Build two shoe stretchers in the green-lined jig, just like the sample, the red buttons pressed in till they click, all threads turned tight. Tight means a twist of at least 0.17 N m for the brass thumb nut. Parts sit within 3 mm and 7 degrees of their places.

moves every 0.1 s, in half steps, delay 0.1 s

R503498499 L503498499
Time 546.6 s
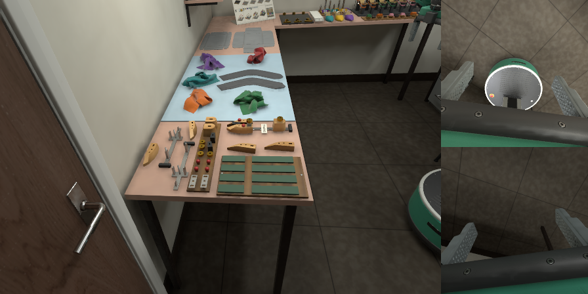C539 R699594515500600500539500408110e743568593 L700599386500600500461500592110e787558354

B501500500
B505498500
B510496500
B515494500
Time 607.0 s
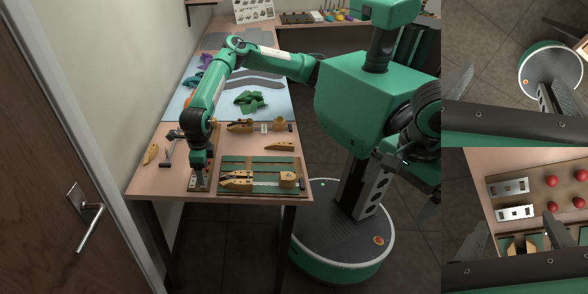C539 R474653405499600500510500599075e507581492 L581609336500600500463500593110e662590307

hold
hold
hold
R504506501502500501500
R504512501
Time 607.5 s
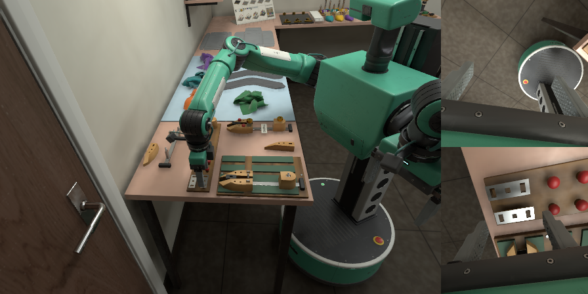C539 R474654405499600500510500599075e507582492 L582609336500600500463500593110e662590307

R504520501
R501522503
R501518503
R501510503
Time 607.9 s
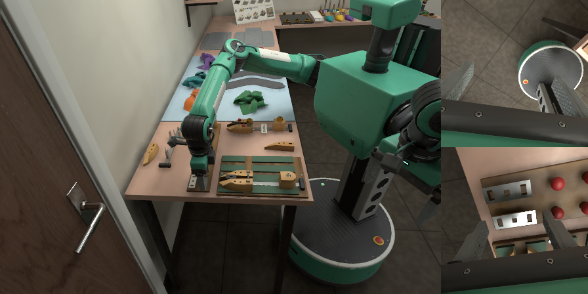C539 R475659405499600501510499599075e507584491 L582609336500600500463500593110e662590307

R501504503
hold
R501498503500498500460
R501498503500498500460
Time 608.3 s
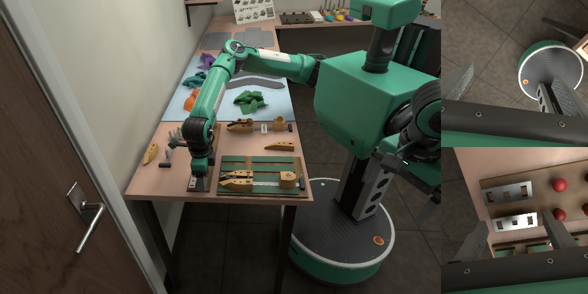C539 R475660405499600501510499600075e506585491 L582609336500600500463500593110e662590307

R501498503500500500460
R501498503500500500490
R501498503498500499490
R501498503498500499490
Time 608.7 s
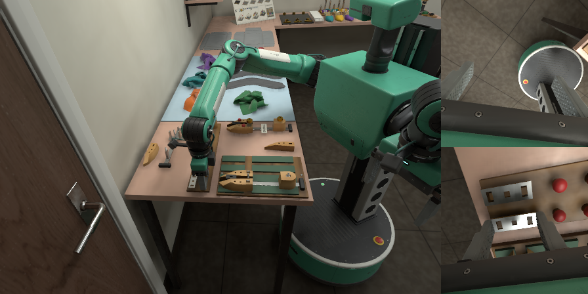C539 R475660405499600501509499600059e506585491 L582609336500600500463500593110e662590307

hold
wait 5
R501490503
R501480503
R504462501
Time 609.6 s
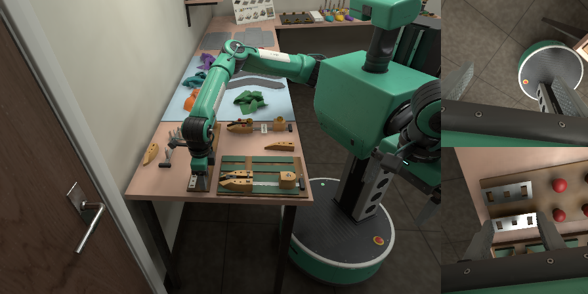C539 R475660405499600500509500600058e506585492 L582609336500600500463500593110e662590307

R508448500
R530438499
R555440498
R577456495
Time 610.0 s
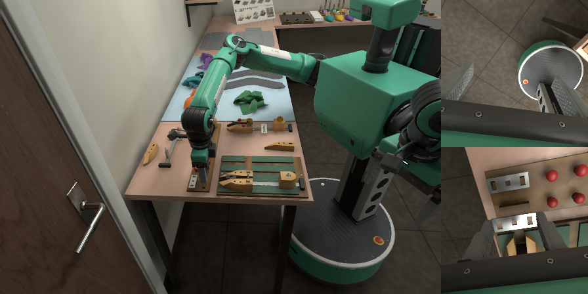C539 R478650405499600500509500600058e508579493 L582609336500600500463500593110e662590307

R592478493
R595492492e516470495
R590498493
R583504495
